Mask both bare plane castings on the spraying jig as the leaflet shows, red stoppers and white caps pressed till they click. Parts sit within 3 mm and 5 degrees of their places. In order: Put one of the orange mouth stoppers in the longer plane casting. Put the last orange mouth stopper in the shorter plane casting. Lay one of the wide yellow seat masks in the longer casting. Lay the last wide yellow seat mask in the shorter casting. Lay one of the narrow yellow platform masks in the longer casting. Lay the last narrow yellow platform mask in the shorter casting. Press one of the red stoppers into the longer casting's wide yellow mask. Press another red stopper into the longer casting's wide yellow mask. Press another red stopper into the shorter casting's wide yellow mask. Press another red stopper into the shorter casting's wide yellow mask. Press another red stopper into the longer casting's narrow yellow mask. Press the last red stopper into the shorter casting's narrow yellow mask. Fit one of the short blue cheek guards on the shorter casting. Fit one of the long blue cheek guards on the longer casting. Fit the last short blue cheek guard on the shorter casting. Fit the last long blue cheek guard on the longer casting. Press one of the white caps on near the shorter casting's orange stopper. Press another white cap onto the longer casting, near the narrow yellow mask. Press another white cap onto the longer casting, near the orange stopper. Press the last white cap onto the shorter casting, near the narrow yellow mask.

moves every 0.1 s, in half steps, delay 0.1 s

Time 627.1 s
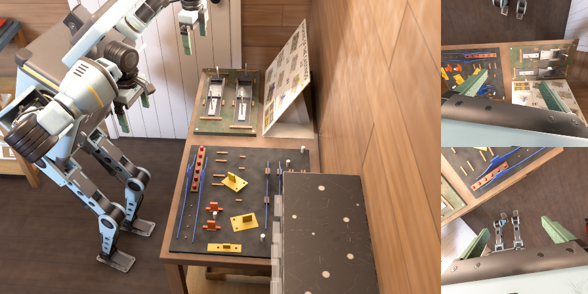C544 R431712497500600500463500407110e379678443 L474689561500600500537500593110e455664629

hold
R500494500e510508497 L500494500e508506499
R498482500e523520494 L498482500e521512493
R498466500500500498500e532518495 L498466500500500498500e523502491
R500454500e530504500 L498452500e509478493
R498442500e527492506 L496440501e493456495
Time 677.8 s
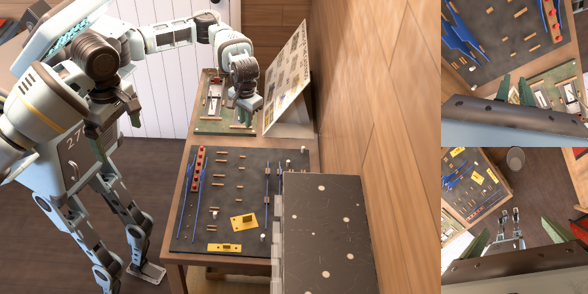C544 R441663420500600500453500412110e383644384 L512746522500600501434499575019e483692592

L498518389500528500500
L498518389498528500500
L498518391498528498500
L498520391500528498500
L498520391500528500500
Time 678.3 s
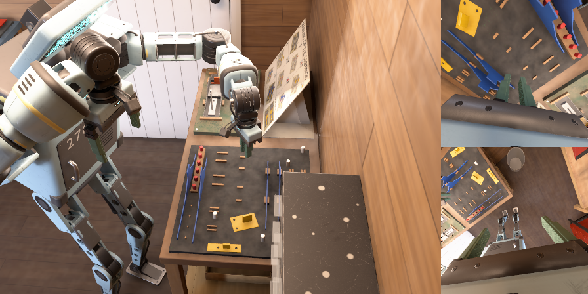C544 R441663420500600500453500412110e383644384 L512750491500600501456499590019e491695565

L498524389500524500500
L498528391498520498500
L499532397498516498500
L498532407500510500500
L499534425500506500500
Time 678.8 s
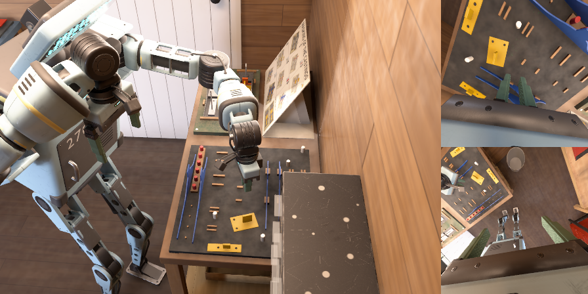C544 R441663420500600500453500412110e383644384 L511757462500600501476499597019e488698535

L500536445
L501530469
L502522488
hold
hold
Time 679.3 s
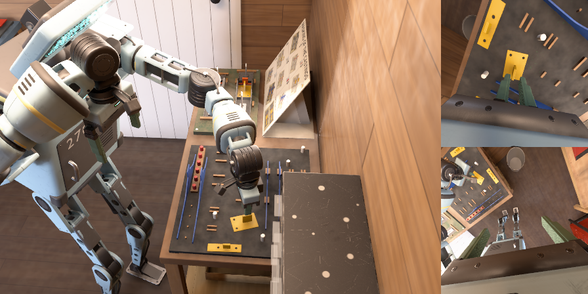C544 R441663420500600500453500412110e383644384 L510766449499600501478499598019e481702519

L500500498
hold
L500500500
hold
hold
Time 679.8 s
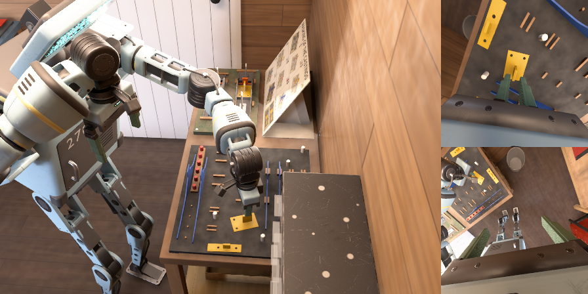C544 R441663420500600500453500412110e383644384 L510766449500600501478499598019e481702519

hold
L500512500
L500528502
L500540502
L500544500
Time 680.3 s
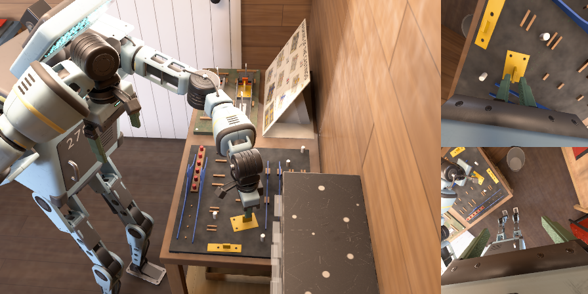C544 R441663420500600500453500412110e383644384 L511770450500600501478499598019e480703519

L500536500
L500524500
L500512500
hold
hold
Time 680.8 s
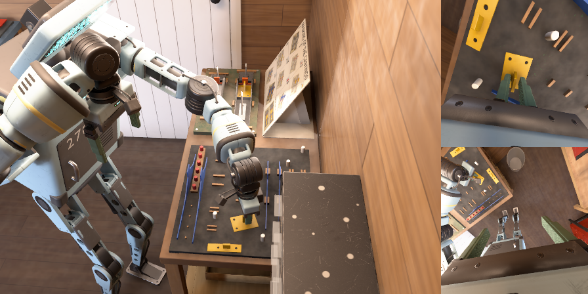C544 R441663421500600500453500412110e383644384 L511777450500600501478499598019e479707518

L500500500500500498481
hold
hold
hold
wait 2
L500486502
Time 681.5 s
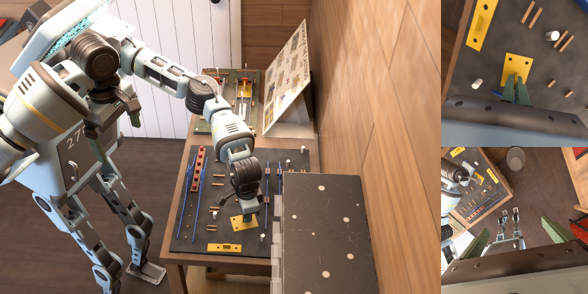C544 R441663420500600500453500412110e383644384 L510777450501600500478500598005e479707518

L499472508
L496458527
L491450550500498500500
L489446574500492502500
L486450593500488502500
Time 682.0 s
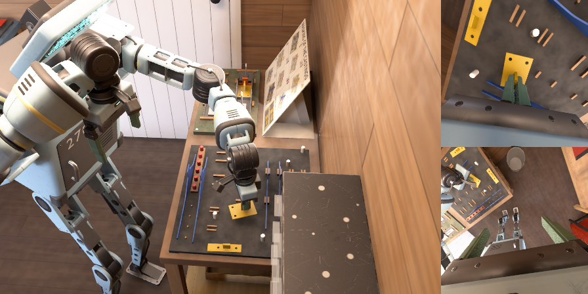C544 R441663420500600500453500412110e383644384 L509767457501600500477500597005e484704527

L483456604500484502500
L482460606500480502500
L482464606501476504500
L482468608501472504500
L482470608501472504500e492480608
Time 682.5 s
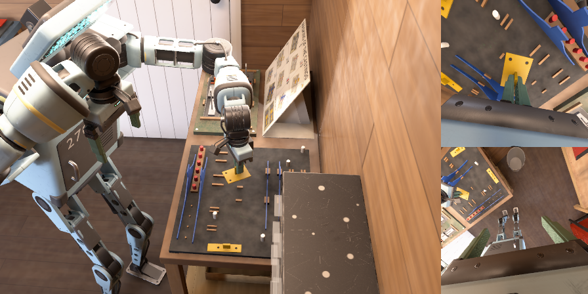C544 R441663420500600500453500412110e383644384 L505756485500600500460500592005e491699558

L482470610500472502500e484478610
L482470610500472502500
L480474608501472504500
L482476608500472502500
L482476610500472502500
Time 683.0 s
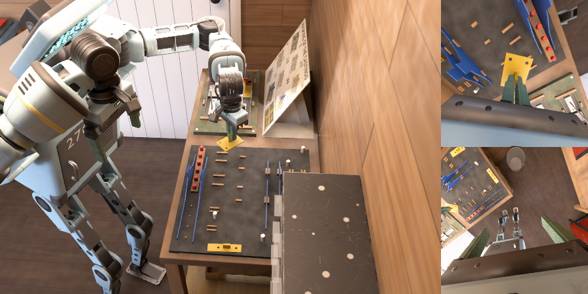C544 R441663421500600500453500412110e383644384 L500748514499600499438500578005e486694587

L482476610498472502500
L482478610498472502500
L480478610500474502500
L482480610500474502500
L482482610500472502500
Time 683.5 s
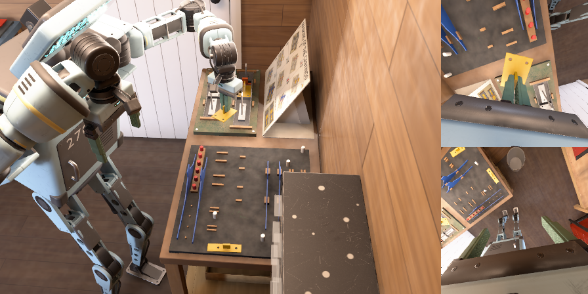C544 R441663421500600500453500412110e383644384 L495742544498600498420500560005e469690614

L482484610500472502500
L482486610500474502500
L482490610498474500500
L482496610498474500500e402492545
L482500610500472500500e404498537
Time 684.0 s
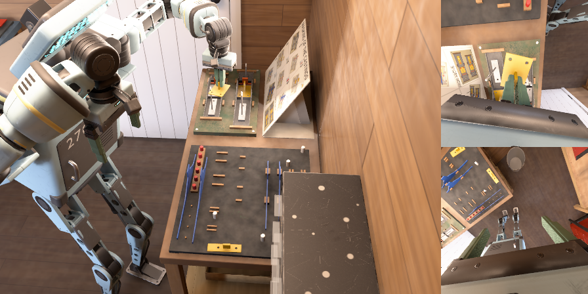C544 R441663420500600500453500412110e383644384 L491738574498600496407500537005e444686633

L484508608500474500500e411498527
L484516608500476500500e416494521
L485528601500478502500
L485540589500482500500
L489554572500488500500
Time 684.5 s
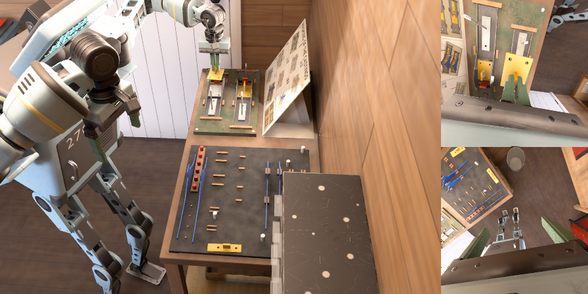C544 R441663421500600500453500412110e383644384 L486742602499600495401499515005e420685640

L492564556500492500500
L495564533e492506501
L497558519e498510500
L499542508
L498528502
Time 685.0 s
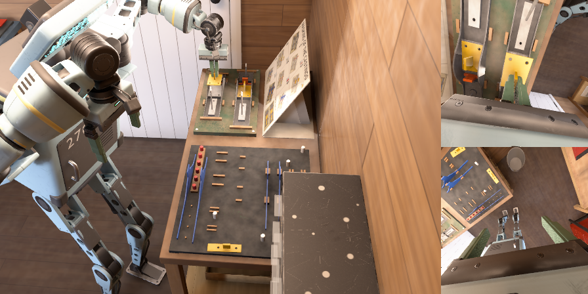C544 R441663421500600500453500412110e383644384 L485759613499600494401499511005e415685641

L500512500
hold
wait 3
L500500500
L500504500
L500508500502498500500
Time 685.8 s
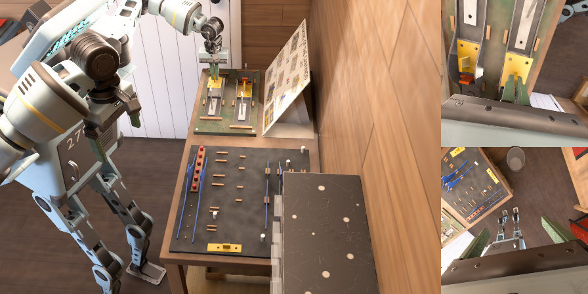C544 R441663420500600500453500412110e383644384 L485761613499600495401500511005e415685641

L500510500
L500512500
L500512500
L500510500
L500508500
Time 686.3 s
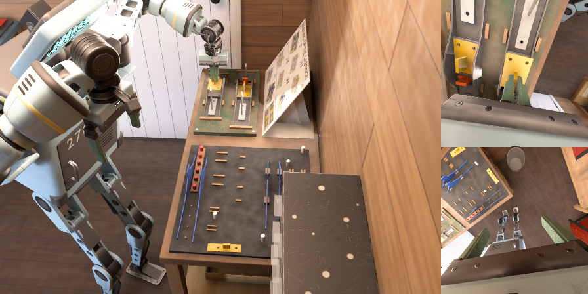C544 R441663420500600500453500412110e383644384 L485764613499600495400500510005e416685641

L500510500
L500510500
L500510500
L500510500
L500510500
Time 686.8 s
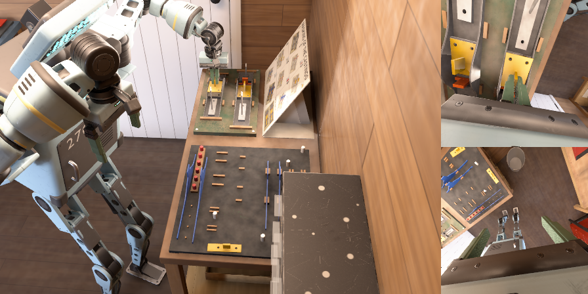C544 R441663421500600500453500412110e383644384 L485766613499600495400500510005e417685640

L500510500
L500510500
L500510500
L500510500
L500510500
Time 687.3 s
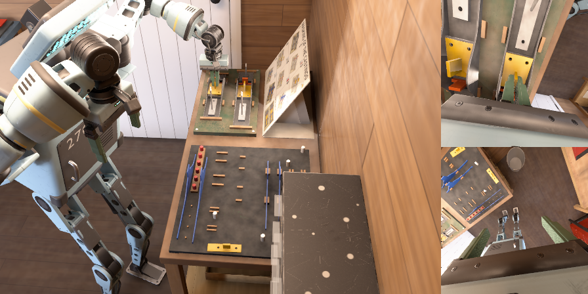C544 R441663420500600500453500412110e383644384 L485769613499600495400499510005e418685640

L500508502
L501504504
L501502504502500500500
L500502502508500499500
L500502498510500499500
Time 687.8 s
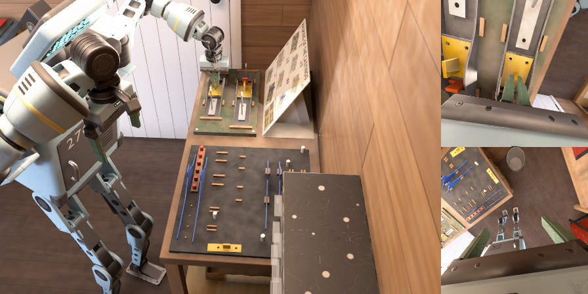C544 R441663421500600500453500412110e383644384 L485771614499600496400500510005e419685640

L500502498508500501500
L500502498
L500502500
hold
hold
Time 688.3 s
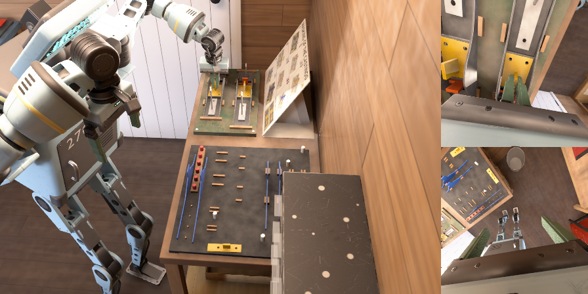C544 R441663421500600500453500412110e383644384 L485771613499600501400499510005e420685640

L500500500502500500510
hold
hold
L500496500
L500486500e492506501
L500472500498500500500
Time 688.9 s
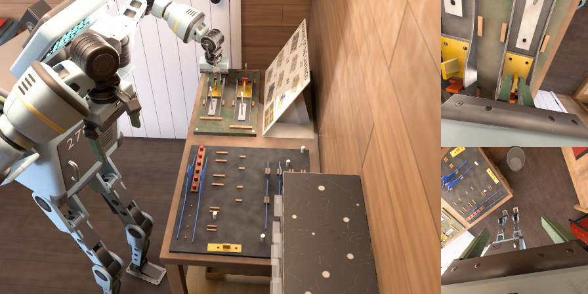C544 R441663421500600500453500412110e383644384 L485771613500600502400499510015e420685640

L502446498498498500500
L501424496500496500500
L504414489500488500500e488498502
L509414482500480500500e500502500
L516422473500474500500e516502498
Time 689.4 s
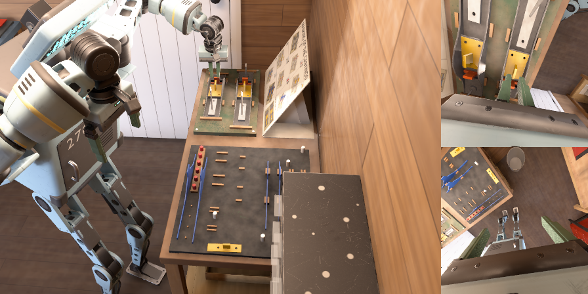C544 R441663420500600500453500412110e383644384 L485755612500600501400500505015e416684641

L519432465500472502500e532502495
L526438456500470502500e545502493
L530446447500468500500e553504492
L535456438500466500500
L540462429500464500500
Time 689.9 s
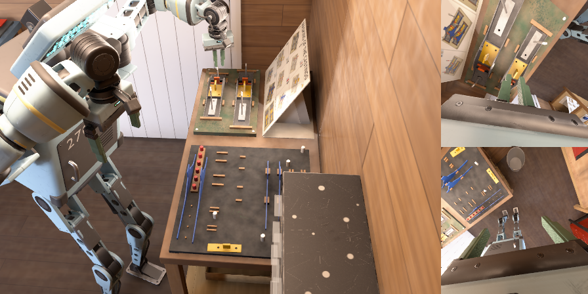C544 R441663421500600500453500412110e383644384 L491737602499600502402500479015e425685639

L543474421500464500500
L546480416500462500500
L546490416500462500500
L546498418500464500500
L541506425500466500500
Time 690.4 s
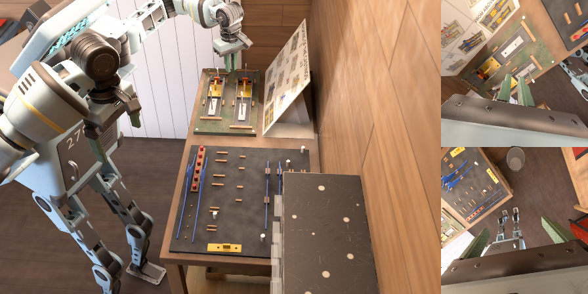C544 R441663420500600500453500412110e383644384 L503730581499600502415500447015e447686631

L536514432498470498500
L532524443498472498500
L529536449500474500500
L524550458500478500500
L519558467500482498500
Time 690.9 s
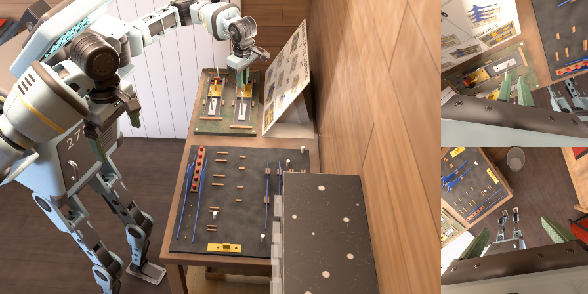C544 R441663421500600500453500412110e383644384 L512735563498600501434500425015e463689620

L513560480500488498500
L506556489500494500500
L503540495
L502526498
hold
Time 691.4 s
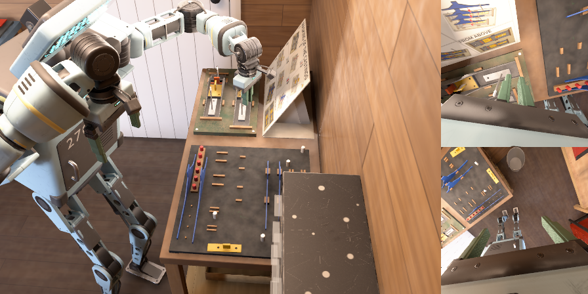C544 R441663421500600500453500412110e383644384 L515750558498600501442500419015e467693616

hold
L500500500
hold
hold
B505496495
B513488487
